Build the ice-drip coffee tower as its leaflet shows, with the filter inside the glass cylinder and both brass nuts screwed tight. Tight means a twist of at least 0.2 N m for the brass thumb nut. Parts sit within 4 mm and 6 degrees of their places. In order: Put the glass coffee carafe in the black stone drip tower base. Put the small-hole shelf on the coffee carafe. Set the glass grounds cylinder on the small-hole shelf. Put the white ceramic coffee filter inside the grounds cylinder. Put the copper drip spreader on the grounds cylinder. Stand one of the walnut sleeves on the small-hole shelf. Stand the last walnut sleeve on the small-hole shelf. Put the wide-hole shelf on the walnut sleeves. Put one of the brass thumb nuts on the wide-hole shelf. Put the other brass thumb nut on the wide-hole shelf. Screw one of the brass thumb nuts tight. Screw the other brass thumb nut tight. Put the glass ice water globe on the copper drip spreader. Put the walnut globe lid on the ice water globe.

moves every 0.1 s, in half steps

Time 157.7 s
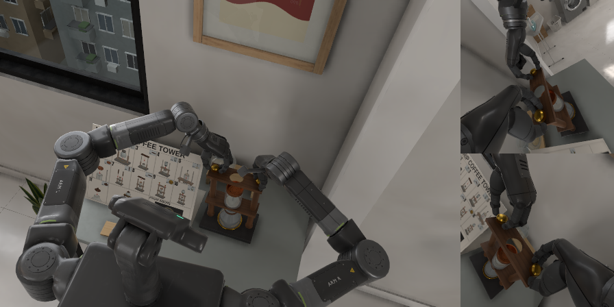C550 R541749431501600499486501599027t514525624i524567625m506568625r491540562l478541555e598719352 L506749442498600501400498507026t515474625i524432625m505433624r490460561l479461556e411707413

R498498501501402502500l500499501 L499496498499402498500r500500502
R500498500501402502500 L497498499499402498500l500500502e493488499
R497498499501400502500l501499502 L499498498499400498500m500499500r500500502l500500502e512506501
R497498499501394502500r499500501 L499500498499394498500r500500502
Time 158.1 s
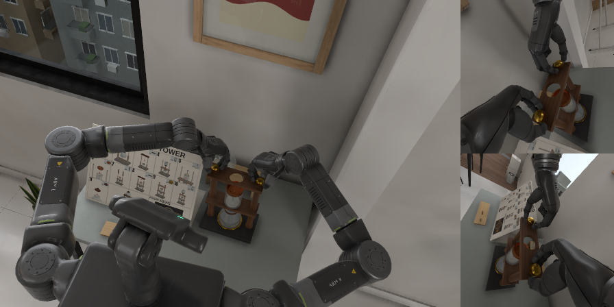C550 R542749431500600499424501565027t514525625i524567625m506568625r491540563l478540557e598719352 L506749442499600499420499440027t515474625i524432625m506432625r490460563l479461558e409703413

R496498497500386500500 L499496498500386500500r500500502
R496498497500380500500 L497498499501380502500l500500501
R496498497500380500500t501504500i499498500m500498500r500501502l500500502e436482584 L497496499503380501500t500496500i500502500m500503500
R497498499500404500500t501506500i499496500m500495500 L497498499503402501500t500494500i500504500m500505500r500500501
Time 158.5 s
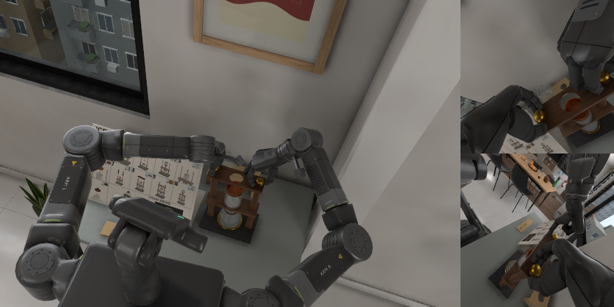C550 R541749431500600500400500496026t514526625i524567625m506567625r490540564l479539558e588719365 L506749442500600499482499402026t515474625i524433625m506432625r490460565l478461559e421702414

R497496499502438499500i500496500 L497496499501436502500t500494500i500504500m500505500
R496496497502482499500t500500499i500496500m500495500 L496498497498480501500t500499499i500505500m500505500
R496498497501520497500t499503499i500499500m500499500 L496498497498520501500i500505500m500503500e483494502
R497500499499566498500t499509498i500499500m500498499r500500499l500500499 L497500499498566501500t502494499i499501500m500502499
